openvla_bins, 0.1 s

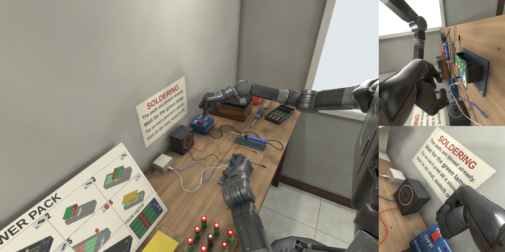R 71 -60 1051, -45 74 51, -89 -29 -37, 0, tips 25 44 80, 17 46 124, 6 44 75, -10 40 66, -22 39 60. L 152 153 796, -37 2 93, -82 47 -34, 6, tips 17 -32 106, 18 -62 108, 6 -43 72, -10 -40 62, -22 -39 56. Base. Camera 1487, -7 -82 -56

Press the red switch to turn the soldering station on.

125 128 139 125 135 132 0 128 128 128 128 128 128 128 128 128 128 128 128 128 128 128 125 123 123 123 131 116 14 129 128 128 128 128 128 128 128 128 128 128 128 128 128 129 128 128 128
